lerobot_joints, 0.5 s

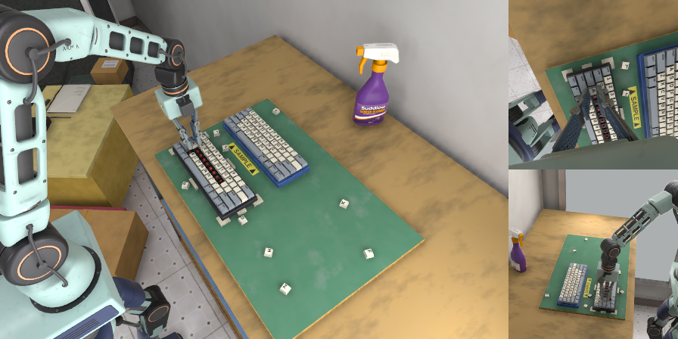R joints -15 23 15 108 -7 50 -57, 440 206 1038, 1 1 -100, 100 -1 1, 16. Torso joints 420. Base. Camera 243 -511 1754, 30 56 -77, 83 -55 -8
{"j1.pos": -14.6, "j2.pos": 22.5, "j3.pos": 14.7, "j4.pos": 107.9, "j5.pos": -7.1, "j6.pos": 50.0, "j7.pos": -56.9, "grip.pos": 11, "t1.pos": 420.1, "forward.pos": 0.0, "left.pos": 0.0, "turn_left.pos": 0.0}

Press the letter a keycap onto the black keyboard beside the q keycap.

{"j1.pos": -14.7, "j2.pos": 23.2, "j3.pos": 14.5, "j4.pos": 108.1, "j5.pos": -7.4, "j6.pos": 49.1, "j7.pos": -56.7, "grip.pos": 11, "t1.pos": 420.1, "forward.pos": -0.1, "left.pos": 0.0, "turn_left.pos": 0.0}
